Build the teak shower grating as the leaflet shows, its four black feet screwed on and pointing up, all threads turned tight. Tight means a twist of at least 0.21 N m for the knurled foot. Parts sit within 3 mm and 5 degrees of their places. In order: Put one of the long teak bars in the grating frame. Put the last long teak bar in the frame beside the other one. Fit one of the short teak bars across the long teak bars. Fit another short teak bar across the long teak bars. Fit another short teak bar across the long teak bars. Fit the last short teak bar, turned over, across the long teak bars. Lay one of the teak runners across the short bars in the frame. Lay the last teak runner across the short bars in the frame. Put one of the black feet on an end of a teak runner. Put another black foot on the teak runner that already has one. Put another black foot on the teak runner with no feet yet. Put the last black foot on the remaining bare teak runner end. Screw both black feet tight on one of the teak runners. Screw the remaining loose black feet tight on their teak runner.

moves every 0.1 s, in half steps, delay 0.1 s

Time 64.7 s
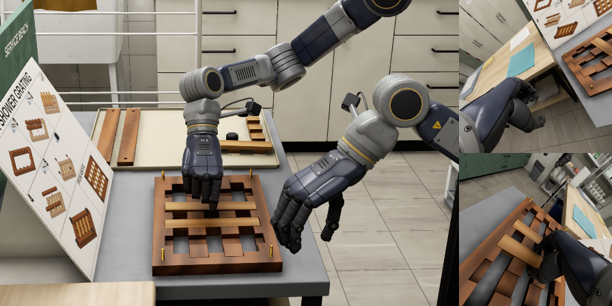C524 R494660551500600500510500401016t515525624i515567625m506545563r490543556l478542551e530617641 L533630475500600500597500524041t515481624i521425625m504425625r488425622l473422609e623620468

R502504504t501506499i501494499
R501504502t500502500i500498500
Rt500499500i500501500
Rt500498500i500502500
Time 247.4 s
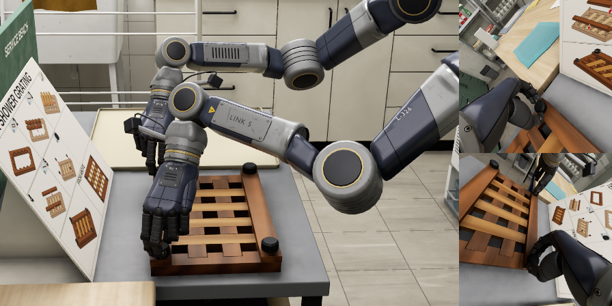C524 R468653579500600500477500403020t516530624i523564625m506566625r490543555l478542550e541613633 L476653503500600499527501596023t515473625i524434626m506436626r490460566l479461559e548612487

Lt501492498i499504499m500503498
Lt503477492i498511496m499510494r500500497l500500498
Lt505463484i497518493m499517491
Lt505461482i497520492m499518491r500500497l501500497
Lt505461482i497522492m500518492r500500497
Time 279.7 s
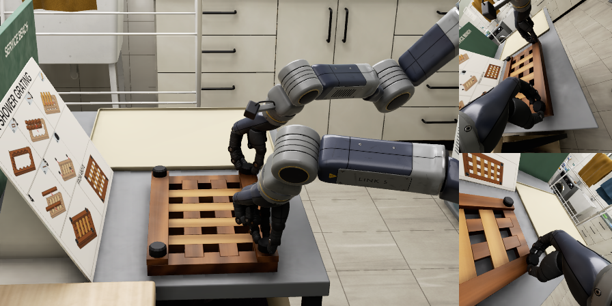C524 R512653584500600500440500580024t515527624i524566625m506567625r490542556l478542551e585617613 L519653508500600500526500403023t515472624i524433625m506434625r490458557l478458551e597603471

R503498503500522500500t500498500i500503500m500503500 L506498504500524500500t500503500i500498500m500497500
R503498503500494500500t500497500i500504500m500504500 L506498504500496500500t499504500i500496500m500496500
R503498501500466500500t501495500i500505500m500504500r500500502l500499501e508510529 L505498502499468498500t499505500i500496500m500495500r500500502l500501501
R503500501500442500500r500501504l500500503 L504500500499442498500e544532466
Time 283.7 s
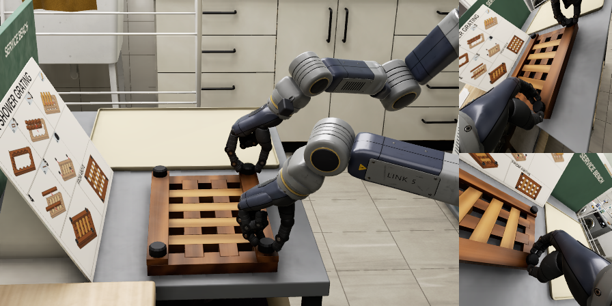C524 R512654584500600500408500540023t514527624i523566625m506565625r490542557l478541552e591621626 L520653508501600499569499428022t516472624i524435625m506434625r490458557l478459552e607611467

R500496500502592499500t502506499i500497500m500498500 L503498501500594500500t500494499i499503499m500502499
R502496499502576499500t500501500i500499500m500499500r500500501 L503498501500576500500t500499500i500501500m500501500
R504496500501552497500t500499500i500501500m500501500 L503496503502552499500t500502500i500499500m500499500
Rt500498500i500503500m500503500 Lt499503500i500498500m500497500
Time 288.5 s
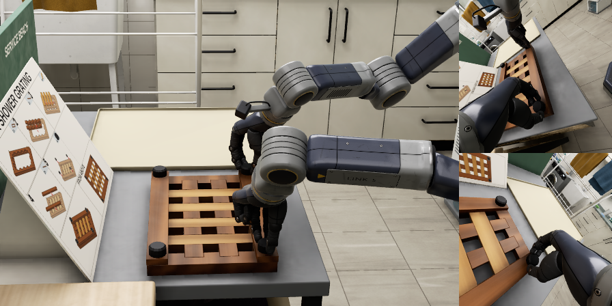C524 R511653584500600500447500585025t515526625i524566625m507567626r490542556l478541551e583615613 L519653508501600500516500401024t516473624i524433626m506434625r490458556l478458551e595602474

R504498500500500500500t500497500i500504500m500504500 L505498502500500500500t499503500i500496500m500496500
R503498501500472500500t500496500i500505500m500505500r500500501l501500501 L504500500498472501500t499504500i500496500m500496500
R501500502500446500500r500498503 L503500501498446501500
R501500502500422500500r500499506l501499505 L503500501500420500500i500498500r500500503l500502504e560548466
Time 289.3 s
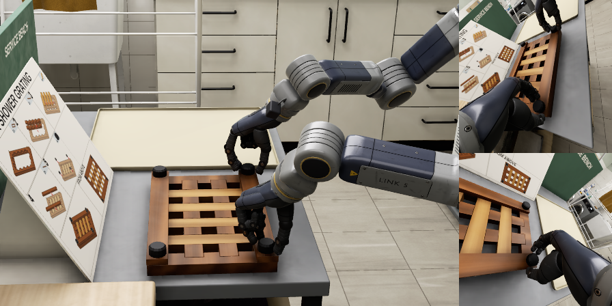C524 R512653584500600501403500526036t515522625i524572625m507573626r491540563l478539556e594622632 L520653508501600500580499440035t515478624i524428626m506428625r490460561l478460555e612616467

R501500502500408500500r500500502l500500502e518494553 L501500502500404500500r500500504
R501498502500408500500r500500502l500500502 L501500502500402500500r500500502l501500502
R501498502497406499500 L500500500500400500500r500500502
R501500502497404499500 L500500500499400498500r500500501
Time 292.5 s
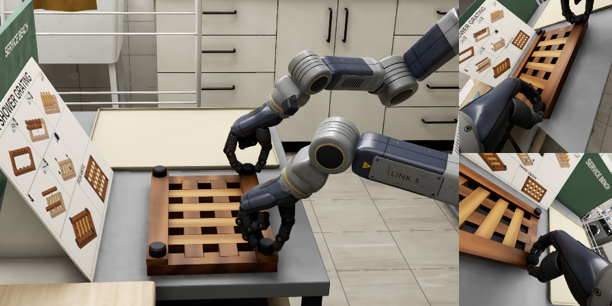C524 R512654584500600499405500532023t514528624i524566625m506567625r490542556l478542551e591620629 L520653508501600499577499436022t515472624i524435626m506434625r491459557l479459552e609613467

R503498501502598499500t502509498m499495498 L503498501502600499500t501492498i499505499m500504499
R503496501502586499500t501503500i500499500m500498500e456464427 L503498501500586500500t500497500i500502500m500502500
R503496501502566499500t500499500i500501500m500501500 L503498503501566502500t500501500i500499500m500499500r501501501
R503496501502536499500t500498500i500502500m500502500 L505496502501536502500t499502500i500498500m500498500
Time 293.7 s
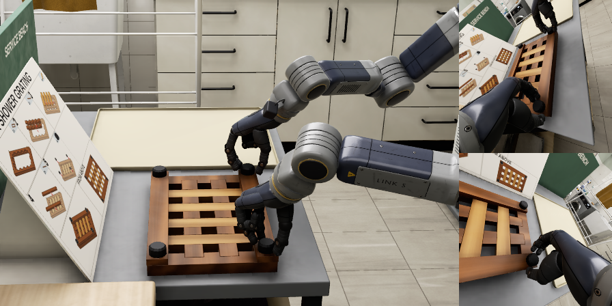C524 R512653584500600500405500531035t515522624i524572625m506572625r490540562l478540556e592621633 L520653508501600500577499436035t515478624i524428626m506428625r490460563l478461556e612617468

R503500501499410498500r500500502l500500502 L501498502500406500500l500500502
R501500502499408498500r500500502e510484550 L501498502500404500500r500500502
R501500502498406501500r500500502 L500500500500400500500r500499502l501500502
R502500504498406501500r500500502 L500500500499400498500
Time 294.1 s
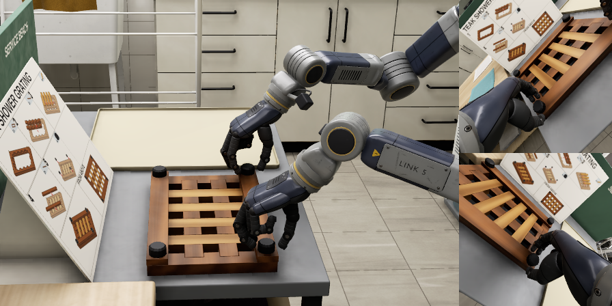C524 R512653584500600501407501462035t515522624i524572625m506572625r490540564l478539559e595618643 L520653509500600501600500503035t515478624i524428626m506428625r490460565l478461558e613622475

R501498502500406500500 L503500501499402498500
R499498503499408498500 L502498499497402499500
R500498500499404498500 L501500497497400499500
R502496499498406501500t500501500i499501501 L502500499499402498500t500499500i500502500m500501500
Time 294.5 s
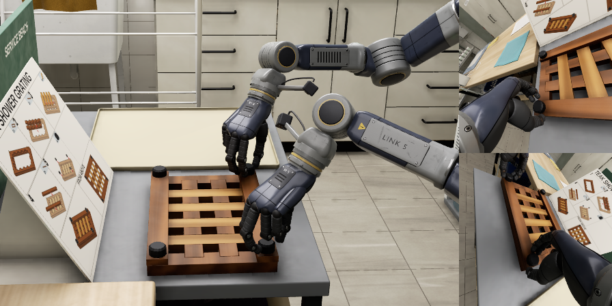C524 R512654585501600501454501411035t515522624i524572625m506572625r490540566l478539559e587610643 L520653509499600501572500570035t515478624i524428626m506428625r490460567l479461559e603620488

R504496498498420501500t500505499i499499500m500498499r500500499 L504500500499418498500t500495499i500504499m500503499r500500498l500500499e445462556
R504496498498442501500t500501500i500501500m500499500r500501500 L505498502499442498500t500499500i500502500m500501500r500500499l500500501
R504496498500470500500t500504500i500498500m500498500 L504496500500470500500t500496500i500503500m500502500l500500499
Rt500499500i500501500m500501500r500500501 Lt500501500i500499500m500499500r500500501l500500501
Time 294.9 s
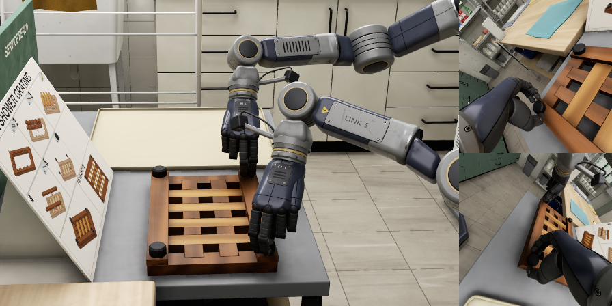C524 R511653584500600499505499400032t515524624i524572625m506571625r490540566l478539559e579603635 L519653509500600500526500597031t515476624i524431625m506430625r490460565l479461559e595615497

Rt500504500i500498500m500498500r500500499 Li500499500m500501500
Rt500499500i500500501m500500501r500499500 Lt500501500i500499500
R502500499i500500501 Lt500497500i500505500m500504500
Rt500503500i500495500m500495500r500500501 L502500499500502500500m500505500
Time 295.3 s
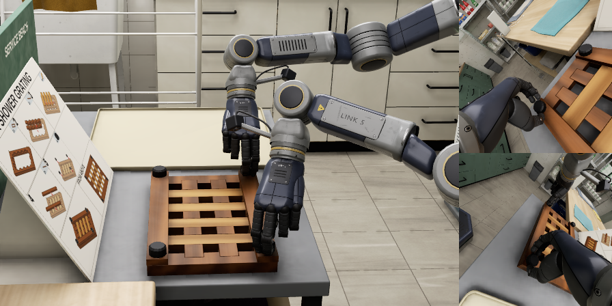C524 R512653584500600500506500400030t515525624i524571626m506570626r490540566l478539559e579602635 L520653509500600500525500597030t515476624i524430625m506431625r490460566l479461560e594615497

R502500499500502500500i500493499 L502500499t500496500
Rm500495499 L502500499500502500500i500500499
R504498500500508500500t500501499i500499499m500499499 L503500501500510500500i499503499r500500499l500500499
R504498500501530502500t500506499i499498500m500498499r500500498l501500499 L503500501500530500500t501494499i499505499m500503499r500500497l500500498
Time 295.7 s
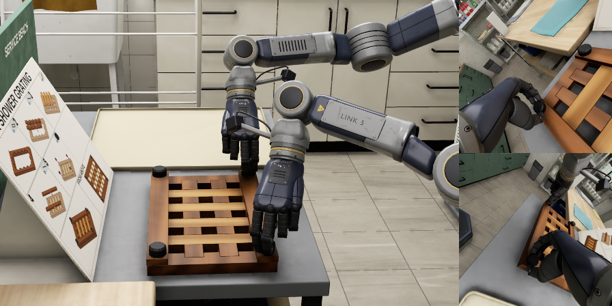C524 R511653584500600500504500400025t515526624i524566625m506567625r490540566l478539559e579603636 L520653509500600500527500596025t515474624i524433625m506434625r490460566l479461560e595615496

R503500501501554502500t501511497i499496499m500496498r500500497l501500497e535530537 L504498498500552500500t501493498l501500497
R504498500500576500500i499495499r500500497 L504500498500576500500r500500497
R504498498500590500500t502506499i500496499m500496499r500500497l501500497 L502500499500592500500t499494499r500500497l501499497
R503498497498594501500t502506499i500495499m500495499r500500497e551554509 L502500499500596500500r500500497e552522439
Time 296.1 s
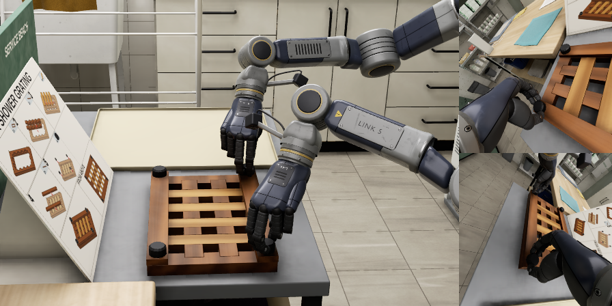C524 R512654584500600501460501408023t514529624i524566625m506567625r490540563l479539557e589611644 L520653509500600500567500575023t516473624i524434625m506435625r490460563l479461557e604621486

R502498499498594501500t502508499i499494499m500494499r500500497l500500498 L503500501500594500500m500503499r500500497l500500498
R502498499500596500500t503510497r500500497l500500498 L504500500500596500500t500493498r500500497l500500498
R504498498502596499500t503510498l500500498 L504500500500598500500t500492498i499505499l500500498
R504498498500598500500r500501497l500501498 L502500499500598500500t500491497m500504498r500499497l500499498e515482453
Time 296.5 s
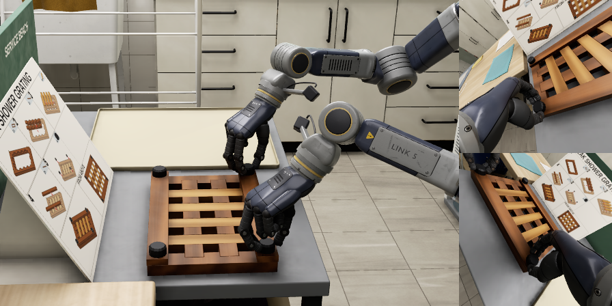C524 R512654584500600500410500457023t515528624i524566626m507566625r490540560l479540554e596620641 L520653509500600500599500512023t515472624i524434625m506434625r491460559l479460554e614623475

R502498499500598500500i499494498m499494498l500501498 L502500499502598499500t500492498i499506499m500505498l500499498
R502498499502598499500 L504500498502598499500t500491498
R502498499502600499500r499501499l500501499 L502498499500600500500m500504499r499499499l500499499
R503498501502600499500e452474427 L503498501500602500500
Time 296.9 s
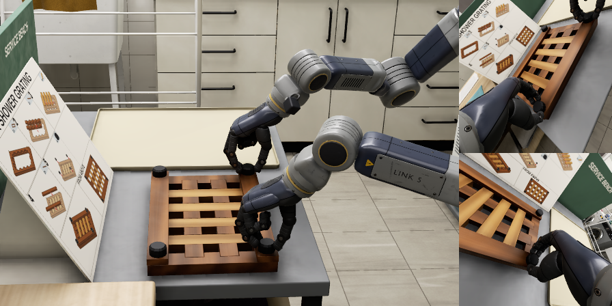C524 R512654584500600499404500529023t515528624i524565625m506566625r490541557l479541552e592622628 L520653508501600500581499442022t515472624i523434626m506435625r491459557l478459552e610615468

R503498501502602499500i499495499m500496498 L503500501502602499500t500492498
R503498501502592499500t501505499i500498499m500498499 L503500501502592499500t500496499i500503499m500502499
R503498501502572499500t499500500i500501500m500501500r501500500 L503498501500572500500t500501500i500499500m500500499r501500500
R504496500502544499500t500498500i500502500m500502500 L505498502500544500500t499502500i500498500m500498500
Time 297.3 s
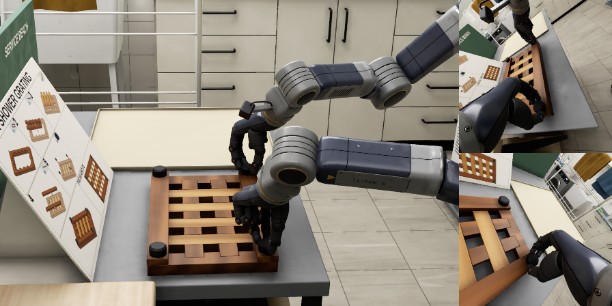C524 R511654584500600500445500584023t515527624i524566625m506566625r490541557l478541551e583615613 L519653508500600500524500403023t516473624i524434626m506435625r490458556l478458551e597604473

Rt500497500i500503500m500503500 L505498502t499503500i500498500m500497500
R505498502500488500500t501496500i500503500m500504500 L505498502499490498500t499504500i500497500m500496500
R503500501500462500500t500496500i500504500m500505500r499499502l500499501 L505498502497464499500i500497500m500496500
R503500501500436500500m500503500r499499504l501497503e522522556 L504498500498436501500i500496500r500502502l500502502e550540470
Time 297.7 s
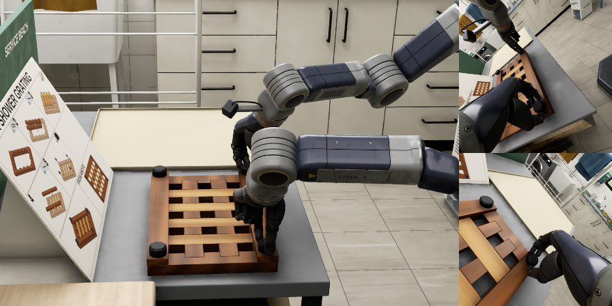C524 R512653584500600500450500586031t515524624i524569625m506570625r491541557l478541551e584616614 L519653508501600500519500402031t515476624i524430626m506431625r491458556l478458551e598606472

R503500501498414501500l500498505 L503498501500412500500m500498500r499502506l500501503
R503500503497404499500r500500506 L503498503500402500500t500501500r499501506l500501503
R503498501500404500500l500500502e539520571 L503498503501404502500l501502503
R501498502500406500500r500501503l501500502 L502498504501406502500r500500502l501501505
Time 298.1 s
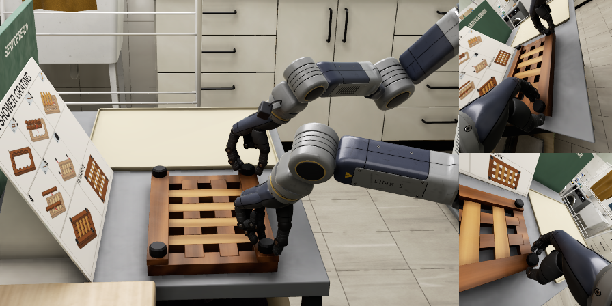C524 R512653584500600500408500539035t515522624i524572625m506572625r490540563l478539556e592622630 L520653508501600499575499434035t515478624i524427626m506428625r490460562l478460554e611616467

R501500502500406500500r500500502 L502498504500406500500m500499501r500500502
R501500502498406501500l500500502 L501498502500404500500r500500502
R503500501498404501500l500500502e502478547 L500500500500402500500r500500502e486514539
R501498502500404500500 L500500500500402500500l500500501
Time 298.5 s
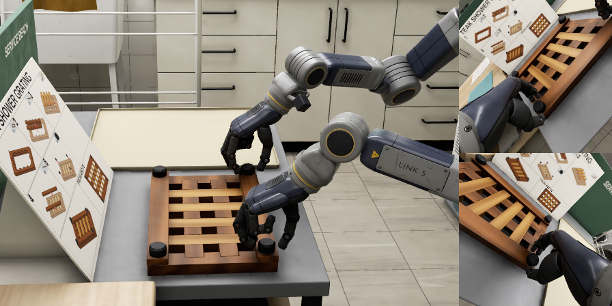C524 R512654584500600500405500469035t515522624i524572625m506572625r490540566l479539558e596620641 L520653509500600501600500499036t515478624i524427626m506427626r490460565l479461559e613622474

R499498503499404498500 L502500499499400498500
R500498500497402499500 L502500499499400498500
R500498500497400499500 L502500499497398499500e435472562
R502498499500402500500t500501500 L502500499497400499500t500498501i500503500m500503500
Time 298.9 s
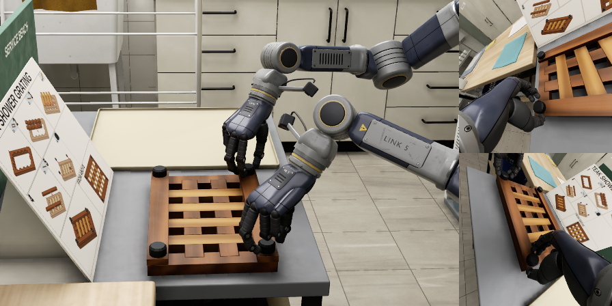C524 R512654584500600500450500413035t515522624i524572625m506572625r490540566l479539559e588611643 L520653509500600501575500567036t515478624i524427626m506427626r490460566l479461560e603620486

R504496498498416501500t501505499i499497499m500498499 L502498499499414498500t500497500i500504499m500503499
R504496498498436501500t500502500i500498500m501498500 L504498500499436498500t500498500i500502499
R504496498500464500500t500503500i500498500m500498500 L506498500500466500500m500501500
Rt500507499i500497500m500497499r500500498l500501498 L504498500500488500500
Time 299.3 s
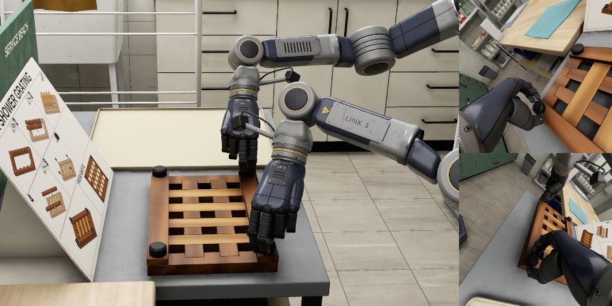C524 R511653584500600500504500400031t515524624i524570625m506571625r490540566l479539559e579603635 L519653509500600500527500596030t515476624i524430625m506430625r490460566l479461560e595615496

Rt500499500i500500501m500499500r500500501l501500500
Ri500501500r500500501l500500501
Rt500498501i500496500m500497501r500500501 Lt500497500i500502501m500504500
Rt500499500m500496500 L502500499500502500500t500496500i500503501m500505500
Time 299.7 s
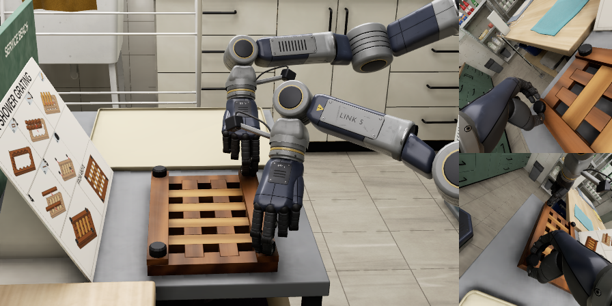C524 R512653584500600500506500400030t515524624i524569626m506569625r490540566l479539559e579603635 L520653509500600500524500597030t515476624i524430625m506431625r490460566l479461560e594614497

R502500499500502500500t500502500i500499500m500499500 Lt500496500i500504500
Rt501508499i500498499m500498499r500500499l501500499 L504498498500502500500t500499499i500501499m500501499
R503498501501506502500t501512498i499496499m500496499r500500497l501500497 L504498498500508500500t500494499i499502499m500502499r500499499l500500498
R503498501501526502500t501512497i499495499m500495498 L502500499500526500500r500500497
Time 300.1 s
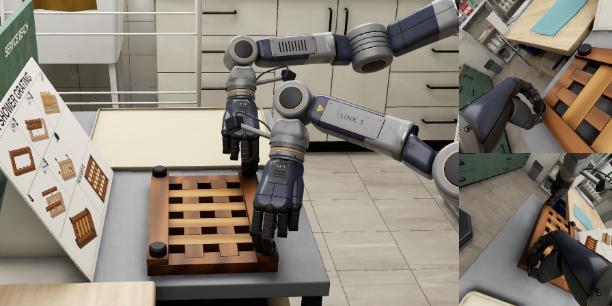C524 R512654584500600500505500400024t515527624i524566625m506566625r490540566l479539559e579603635 L520653509500600500526500596025t515474624i524433625m506434625r490460566l479461560e595615496

R504498498500548500500t501511497i499494499m500495498r500500497l501500497 L502498499500548500500t500494499m500503499l501500497
R504498498500572500500m500494498r500500497 L504498498500572500500i500502500r500500497e539524444
R504498498500588500500r500500497l501500498e553542538 L503500497501590502500t500493499i500504500m500504499r500500497l501499498
R504498498500594500500r500500497l500500498 L502500499501594502500t499492498i500504499r500500497l500500498
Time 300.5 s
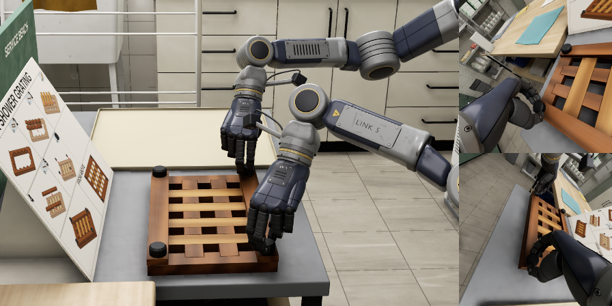C524 R512654584500600500463500407023t515528624i524565625m506566625r490540562l479539556e589612643 L520653509500600500564500577024t516472624i523433625m506434625r490460562l479461556e603620485

R502498499500594500500 L502498499500594500500t499490498i500504499m500505499r500500497l500500498
R502498499500594500500r500501497l500500498 L502500499502596499500t499489497i500505499r500499497l500500498e543504447
R502498499500594500500 L502500499502596499500t499491497i500504499l500499498
R502498499500592500500 L502498499500594500500t500490497i499504499m500505498r500499498l500499498
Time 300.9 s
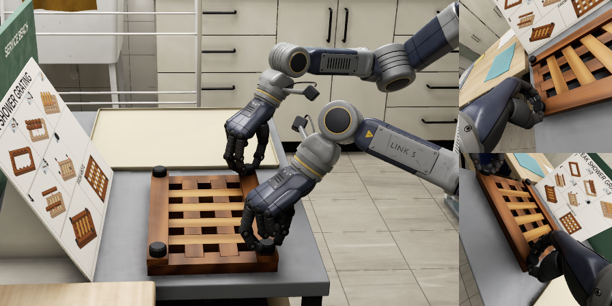C524 R512654584500600500412500453023t514528624i524565625m506566625r490540558l479539553e596619642 L520653509501600500599499515022t516472624i524434625m506435625r490460558l479460553e613621474

R502498499500592500500r499501498l500501499 L502500499500594500500l500499498
R502498499500594500500 L502500499501594502500t500491498i499503499r500499499
R502498499502594499500e462492440 L502498499501596502500t499490498i500504499l500499499
R503498501502596499500r500502499l500501499 L502498499500596500500r499499499
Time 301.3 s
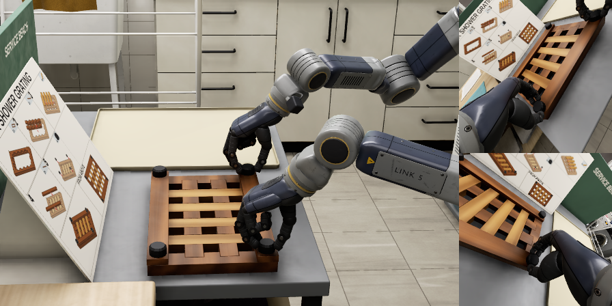C524 R512654584500600499402500521023t514528624i524565625m506566625r490541557l479540552e592621631 L520653509500600500585500447022t516472624i524434625m506435625r490459557l478459551e611616467

R503496501502600499500 L503500501502600499500r499499499
R503496501502598499500t502508499i499496499m500496499r500501500 L503498501502598499500t499493498i499503499m500503499
R503498501502580499500t500502500i500499500m500499500r500499500l500500501e460462430 L503498501500582500500t500498500i500501500m500501500r501500500
R504496500502558499500t500499500i500501500m500501500l500499501 L503498503500560500500t500501500i500499500m500499500
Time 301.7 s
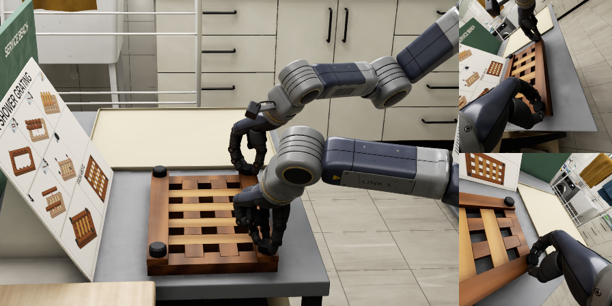C524 R511654584500600500440500580023t515527624i524565625m506566625r490543556l478541551e583615615 L519653508500600500530500405023t516472624i524434625m506434625r490458556l478458551e598605471

R504496500500530500500t500498500i500503500m500503500r500499500 L506498504500532500500t500503500i500498500m500498500
R503498501500502500500t500497500i500504500m500504500 L506498504500504500500t499503500i500497500m500497500
R503498503500474500500t500496500i500505500m500504500r500500501 L505498502499476498500t499504500i500495500m500495500r500501501l500501501
R503500503500450500500m500503500r500499502l500500503 L504498500497450499500i500497500r499500503l501502503e538528473
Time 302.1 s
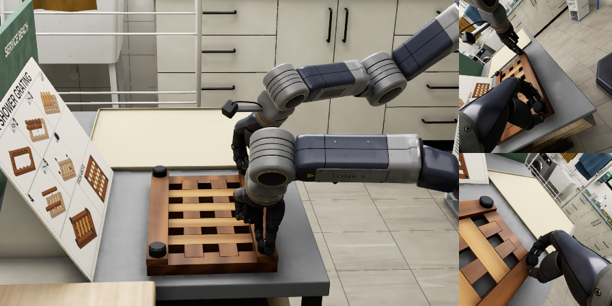C524 R511653584500600500452500588030t514524625i524569626m506570625r490541556l478540552e583614614 L519653509500600500514500401029t516475624i524431625m506432625r491458556l478458551e596604472

R503500501500424500500t501498500m500502500r500499506l501499503 L504500500498424501500t499503500r499501504l501503504
R503500501500406500500r500499505e538528575 L503500503500406500500m501499500r500501507l500501505
R503500501500404500500l501498503 L503498503500402500500i500499500r500501505
R503498501497406499500r500500502 L502496504501402502500r500500504l500500502
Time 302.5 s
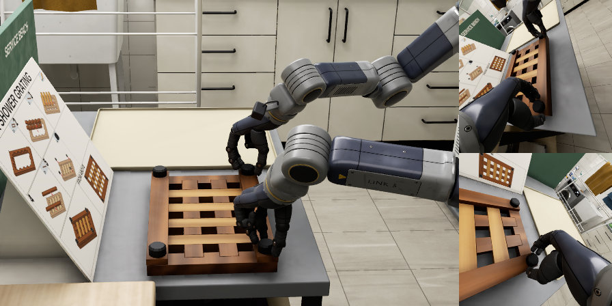C524 R512653584500600501411500546035t515522624i524572626m507572625r490540562l478539555e591620629 L520654508501600499567499426035t515479624i524428625m506428625r490460562l478461556e610614466

R503498501497406499500r500500502l500500502e530504561 L502498504501404502500l501500502
R501500502498408501500r500500502l501500502 L501498502500406500500r500500502
R501500502500406500500r500500502 L500498500500404500500l500500502
R501498502500404500500r500500502l500500501 L502500499500400500500e477512542
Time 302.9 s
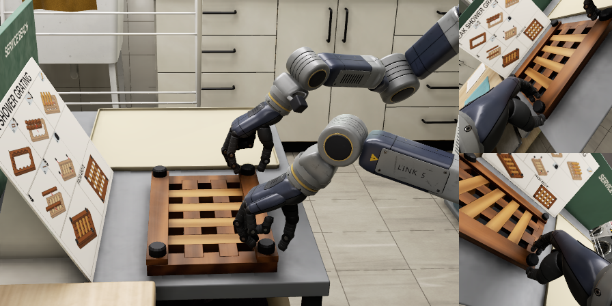C524 R512654584500600500403501478035t515522624i524572626m507572625r490540564l479538558e596620641 L520653509500600500599500488036t515479624i524428625m507428625r490460566l479461559e613620471

R501498502498404501500l500501501 L502500499500400500500l500500501
R501498502497406499500 L500500500499404498500
R499498503497406499500 L502500499499404498500
R500498500500404500500 L502500499497402499500e436472564
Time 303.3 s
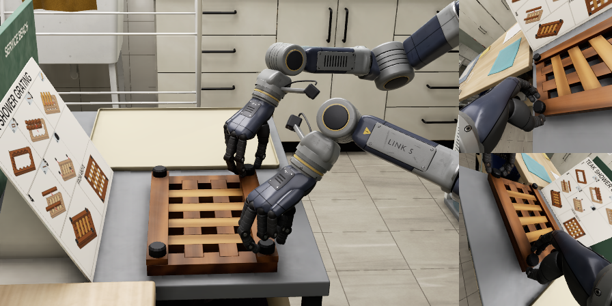C524 R512654584500600501441501419035t515522624i524572626m507572625r490540566l479539559e590612644 L520653509500600501582500558036t515479624i524428625m507428625r490460566l479461560e605620483

R502498499500410500500t500503500i500498500m500498500 L504500500499406498500t500498500m500501500
R502496499498424501500t501507499i499496499m500496499r500500499l500500499 L504498500499422498500t500494499i499503500m500503499r500500499l500500499
R504496498498446501500t500502500i500498500m500499500r499500500l500500501 L504498500499446498500t500499500i499500500m500501500r499500500l501500500
R506496498500472500500t500499500m500499500r500500501l500500501 L504496500500474500500t500496500i499502500m500502500r500500499l500500499
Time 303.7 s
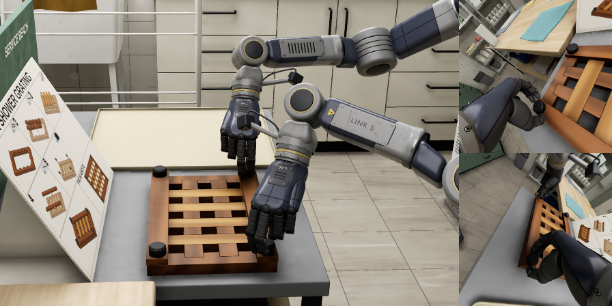C524 R511654584500600500499500400028t515526624i523569625m507569625r490540566l479539559e580603636 L520653509500600500532500595031t515475624i524429625m506430625r490460566l478461559e595614495

R504498498500492500500r500500501 L504498500500492500500t500500501m500500501r500500501l500500501
L504500498t500501500i500502500
R504498498
Rm500501500
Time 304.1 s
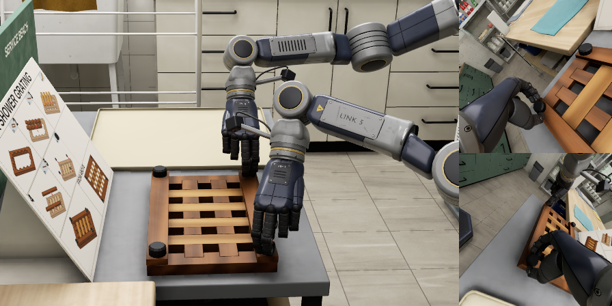C524 R512653584500600500506500400030t515524624i524570626m507569625r490540567l479539560e579603635 L520653509500600500525500597030t515476625i523430625m507430626r490460566l478461560e594614496

hold
Rt500505500i500495500m500495500 L502498499t500495500i500504500m500506499
Rm500495500 L502498499500502500500
R503500501500502500500t500502500i500498500m500498500 Li500504500m500504500
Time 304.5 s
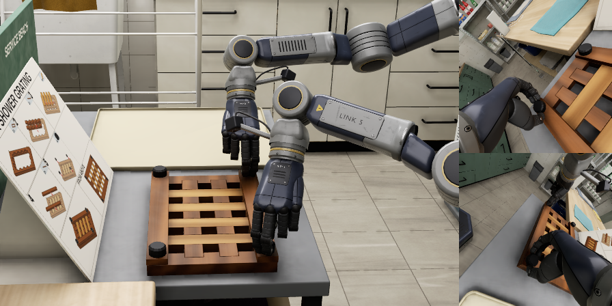C524 R512653584500600500506500400025t515526625i524566626m507567625r490540567l479539560e579603635 L520653509500600500525500597025t515473624i523433626m507434625r490460567l478461560e594614496

Rt500504499i499498499m500500499r500500499l500500499 L503500501500502500500i500501499m500501499r500500499l501500499
R503500501500512500500t501508498i499496499m500498499r500500497l501500497 L503500501500512500500t500494498i500503499m500503498r500500497l501500498
R503498501501532502500t501510497i499495498m500496498 L503498501500532500500t501489497i500505499m500505498l501500497
R502498499501556502500r500500497l501501497e536530539 L504498498501556502500t501491497r500500497e531518454
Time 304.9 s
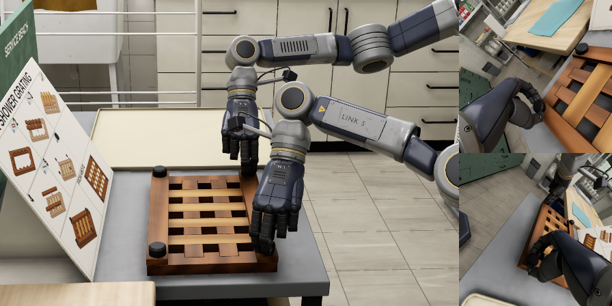C524 R512654584500600500494500400023t515528624i524566625m507567625r490540564l479539558e581605638 L520653509501600500536500593023t515472624i524433625m507434625r490460564l479461558e596615493

R504498498500580500500i499494499m499495499r500500497l501500497 L502498499501580502500t500490498i499506499m500506499r500500497l500500497
R504498498500592500500t501508498r500500497l501500498 L502498499500594500500r500500497
R504498498500594500500t501509498r500500497l500500498 L502498499500596500500r500500497l500500498e554520438
R502498499500594500500t502510498i499494498m500495498r500500497l500500498 L502500499500596500500r500500497l501499498
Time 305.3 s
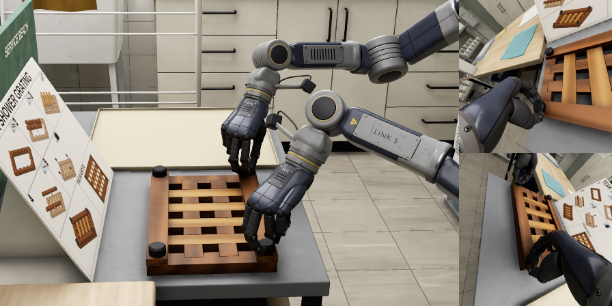C524 R512654584500600501436501424023t514528624i524566626m506566625r490540561l479539555e592614645 L520653509500600500586500552023t516472624i524434625m507434626r490460561l479461555e607620480

R502498499500594500500l500500498 L503500501500594500500
R502498499500592500500r500501497l500501498 L503498501500594500500r500499497l500499498e530492453
R502498499500592500500 L504500500500594500500
R502498499500592500500 L504500500502594499500
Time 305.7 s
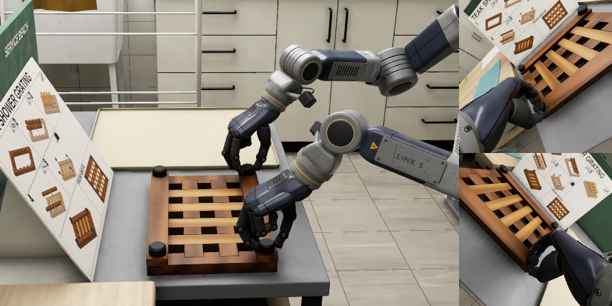C524 R512654584500600500402500483023t514528624i523565625m506566625r490541557l479540552e595620640 L520653509500600499599499483023t515472624i524434625m507434626r490459558l479459552e613619469

R503496501500592500500e470498445 L503500501502594499500r499499499l500499499
R503498501502594499500r500501499l500501499 L503500501500594500500
R503498501502596499500 L503498501500596500500
R503496501502598499500 L504498500502600499500r500499499l500500499
